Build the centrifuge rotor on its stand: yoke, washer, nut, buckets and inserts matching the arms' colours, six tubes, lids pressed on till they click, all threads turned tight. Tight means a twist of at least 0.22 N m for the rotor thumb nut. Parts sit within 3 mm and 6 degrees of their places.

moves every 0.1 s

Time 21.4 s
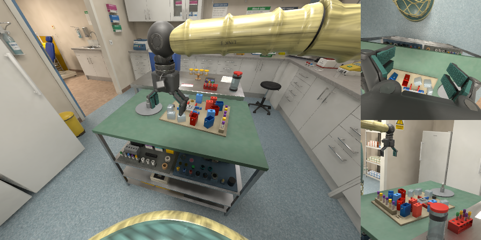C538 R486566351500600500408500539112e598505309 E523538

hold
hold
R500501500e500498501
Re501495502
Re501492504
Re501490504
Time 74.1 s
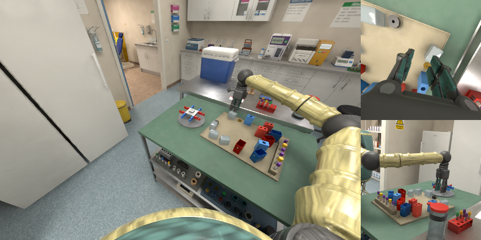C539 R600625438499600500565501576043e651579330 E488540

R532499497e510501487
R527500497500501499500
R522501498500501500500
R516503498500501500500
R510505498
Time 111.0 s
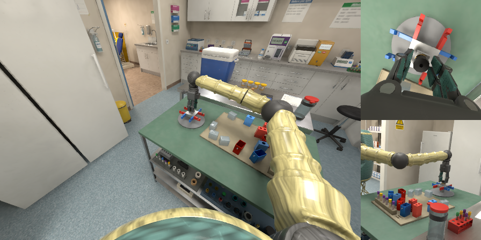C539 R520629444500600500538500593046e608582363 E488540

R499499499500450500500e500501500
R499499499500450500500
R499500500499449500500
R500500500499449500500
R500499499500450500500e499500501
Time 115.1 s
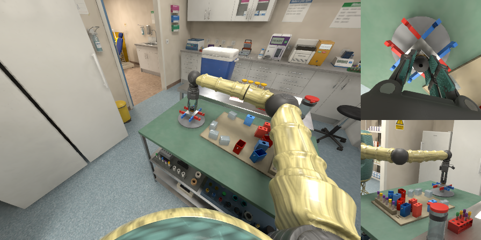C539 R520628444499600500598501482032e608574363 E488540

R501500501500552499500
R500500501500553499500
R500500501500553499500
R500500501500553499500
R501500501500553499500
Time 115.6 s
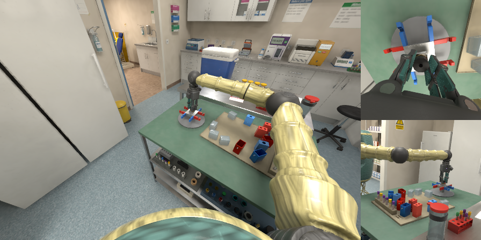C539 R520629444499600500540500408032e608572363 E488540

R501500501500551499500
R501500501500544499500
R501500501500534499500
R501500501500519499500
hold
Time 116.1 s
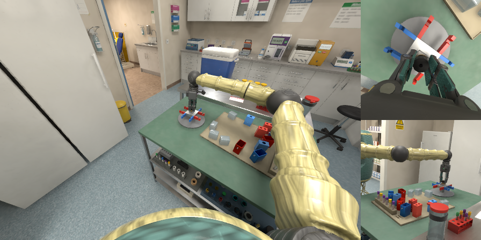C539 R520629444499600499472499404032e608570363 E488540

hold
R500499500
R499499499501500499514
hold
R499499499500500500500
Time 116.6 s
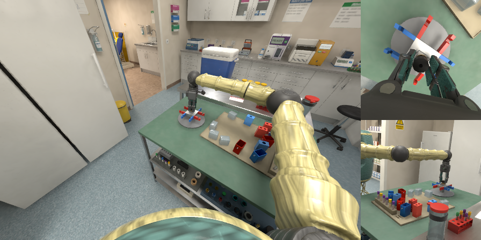C539 R519629444500600500471500404045e608570363 E488540

R499499499
R500500500500498500500
R500500500500486500500
R499500500500473500500
R499500499500462500500
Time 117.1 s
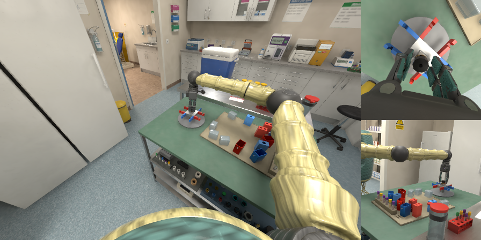C539 R519629444500600500490500400046e608569363 E488540

R499500499500454500500e499503501
R500499500500450500500
R500500500500449500500
R500499500500449500500e501503500
R499500499499449500500
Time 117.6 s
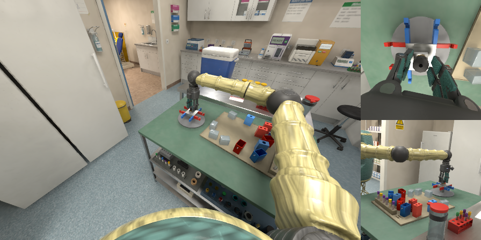C539 R520629444500600500573500431046e608571363 E488540

R499500499499450500500
R499500500500450500500
R500499500500449500500e500502500
R500499499500449500500
R500499499500450500500
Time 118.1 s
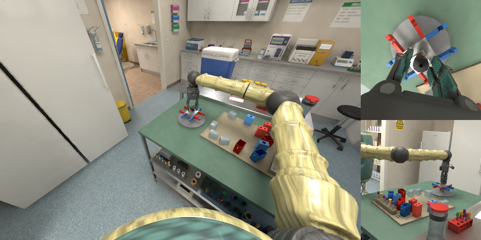C539 R520628444500600500598500518046e608571363 E488540

R499498500500450500500e499502501
R499499500499449500500
R500500500499449500500
R500500500500449500500
R500500499500450500500e501504500
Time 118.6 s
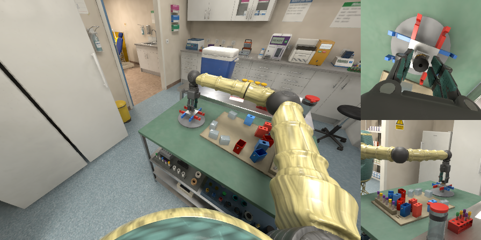C539 R520628444500600500543500590046e608571363 E488540

R499500499499450500500
R499500500499449500500
R499500500500449500500
R500499500500450500500e500502500
R500499499500450500500
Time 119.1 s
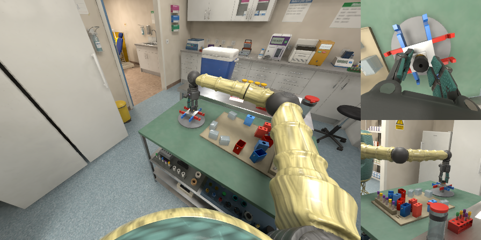C539 R520628444500600500452500588046e608572363 E488540

R499500500499449500500
R499499500499449500500e500503500
R499500500500449500500
R500500499500450500500
R500500499499456500500
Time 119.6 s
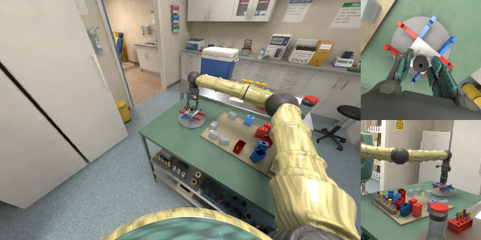C539 R520629444500600500401500513046e608573363 E488540

R499499500499464500500
R499499500500478500500e500503500
hold
R500500499500499500500
R500499500500500500500
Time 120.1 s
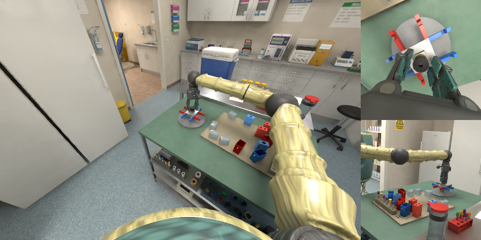C539 R519629444500600500403500478046e608574363 E488540

hold
R499500500500500500481
R499500499
hold
hold
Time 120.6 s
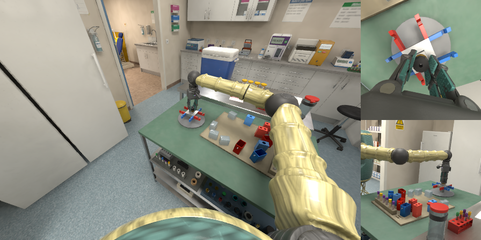C539 R519629444500600500403500477031e608574363 E488540

R500499500500501500500
R500499500500511500500
R500499500500524500500
R499499500501536500500
R499499499501545500500
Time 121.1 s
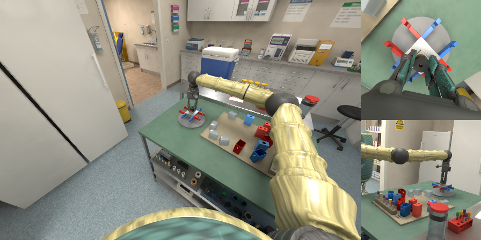C539 R519629444500600500402500518031e608573363 E488540

R499499499501550500500e499501501
R500499499500551500500
R500499500500551500500
R499499500500551499500
R499499500500551499500e498500501
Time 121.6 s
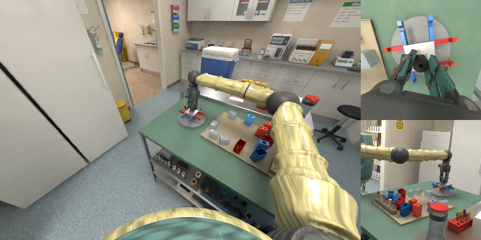C539 R519628444500600500457500590031e608571363 E488540

R499499499501551500500
R500499499501551500500
R500499499501550500500e501501500
R499499499501550499500
R499499499501551499500
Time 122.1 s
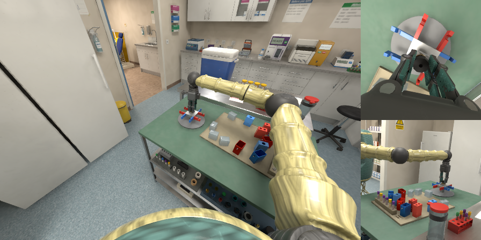C539 R519630444500600500548500588031e608574363 E488540

R499499499501551500500
R499499499501551500500
R500499499501551500500e499500501
R500499499501551499500
R500499499501551499500
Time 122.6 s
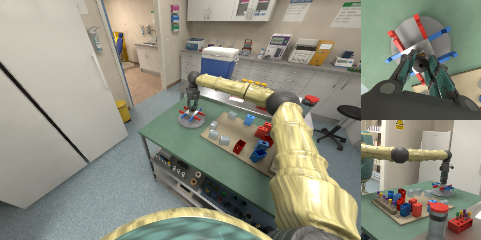C539 R520629444500600500599500512031e608572363 E488540

R499499499500551499500
R499499499500551499500e498500501
R499499499500551499500
R500499499500551499500
R500499499501551499500
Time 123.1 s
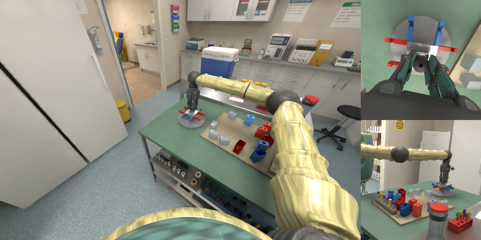C539 R520629444499600500567500426031e608571363 E488540

R499499499501551499500e500501500
R499499499500550499500
R499499499500550500500
R499499499500546500500
R500499499500539500500
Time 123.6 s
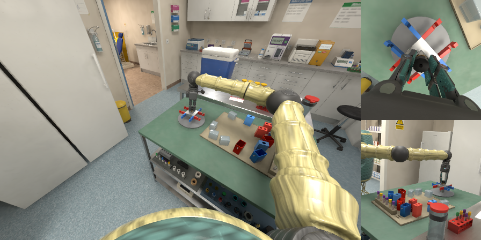C539 R520629444500600500485500401031e608570363 E488540

R500499499500526500500
hold
hold
R499499499500500500515
hold
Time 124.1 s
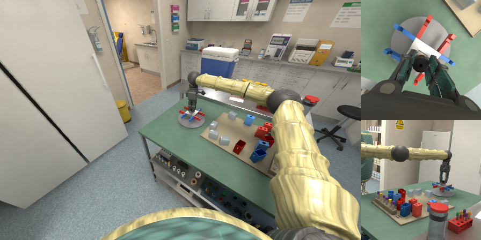C539 R519629444500600500469500405041e608569363 E488540

hold
hold
R500500500
R500500500500492500500
R500499500500479500500e499504501
R499499500500466500500
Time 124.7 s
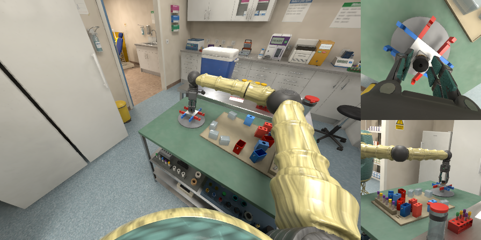C539 R520629444500600500483500401046e608569363 E488540

R499500500500456500500
R500500499500451500500
R500500499500449500500e501504500
R500499500500449500500
R499500500499449500500
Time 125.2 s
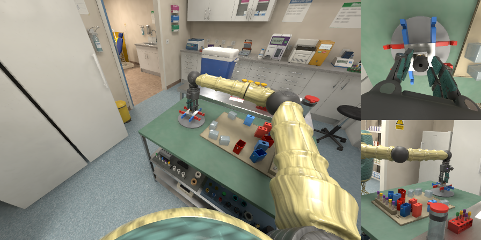C539 R520629444500600500566500425046e608571363 E488540

R499499500499450500500
R499499499500450500500e499503501
R500499499500449500500
R500500499500449500500
R500499500500450500500e502502499
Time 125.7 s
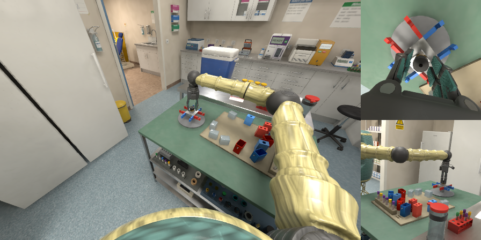C539 R519628444500600500600500509046e608570363 E488540

R499499500499450500500
R500500500499449500500
R500501500500449500500
R500500499500449500500e502504499
R500499499499450500500
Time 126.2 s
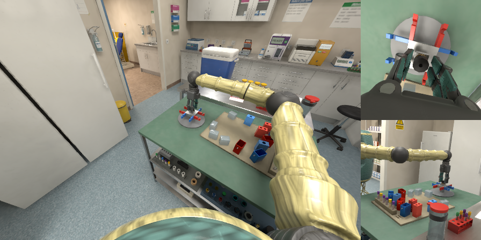C539 R520629444500600500551500586046e608572363 E488540

R499500500499450500500
R499499500500449500500
R499499499500449500500e502503499
R500499500499450500500
R500501500499450500500
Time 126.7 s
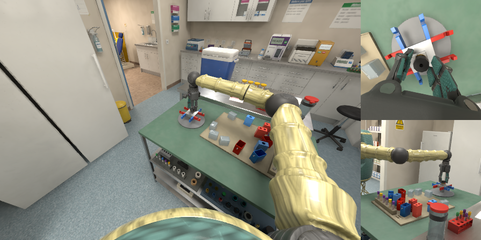C539 R520630444500600500460500592046e608574363 E488540

R499501500500449500500e500503500
R499499499500449500500
R500498499499449500500
R500498500499450500500
R499500500500453500500e499503501
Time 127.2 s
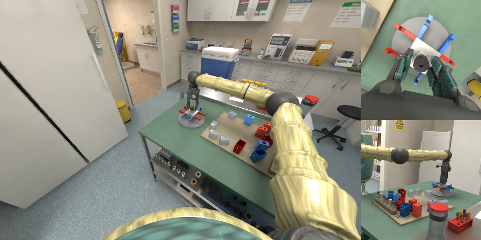C539 R520628444500600500402500521046e608573363 E488540

R499500500500460500500
R500500500500472500500
R500499500500487500500
R499499499
R499500499500500500500
